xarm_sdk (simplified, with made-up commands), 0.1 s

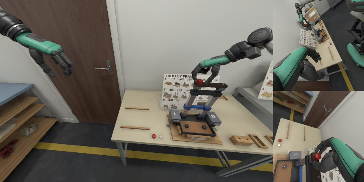R 547 -288 1124, 0 0 -100, 52 85 0, 30, tips 15 24 124, 24 70 125, 6 69 125, -10 40 66, -21 39 60. L 408 335 1211, 0 0 -100, -17 99 0, 38, tips 15 -20 125, 24 -73 125, 7 -74 126, -10 -40 66, -21 -39 60. Base. Head 5 35. Camera 116 8 1375, 78 7 -62, 9 -100 -1
right.set_servo_cartesian([547.4, -288.3, 1123.7, -179.7, -0.2, 148.7])
right.set_gripper_position(265)
right.move_thumb(14.8, 24.4, 124.5)
right.move_index(24.0, 69.7, 125.2)
right.move_middle(6.2, 69.1, 124.8)
right.move_ring(-9.7, 40.3, 65.8)
right.move_little(-21.4, 38.9, 59.5)
left.set_servo_cartesian([407.8, 334.6, 1211.1, -179.9, 0.1, -170.3])
left.set_gripper_position(339)
left.move_thumb(15.4, -20.1, 124.6)
left.move_index(23.7, -73.3, 125.4)
left.move_middle(6.7, -73.6, 125.6)
left.move_ring(-10.0, -40.0, 65.7)
left.move_little(-21.0, -39.3, 59.7)
base.move(0.0, 0.0, 0.0)
head.move(5.1, 34.6)

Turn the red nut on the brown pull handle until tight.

right.set_servo_cartesian([548.1, -287.9, 1123.8, -180.0, -0.4, 172.4])
right.set_gripper_position(178)
right.move_thumb(14.8, 30.2, 124.4)
right.move_index(24.0, 65.8, 125.2)
right.move_middle(6.2, 65.2, 124.8)
right.move_little(-21.1, 39.0, 59.1)
left.set_servo_cartesian([408.1, 334.8, 1211.1, -179.9, 0.1, -170.3])
left.move_thumb(15.5, -19.5, 124.6)
left.move_ring(-10.1, -40.3, 65.0)
left.move_little(-20.8, -39.3, 59.8)
base.move(-0.1, -0.1, 0.0)
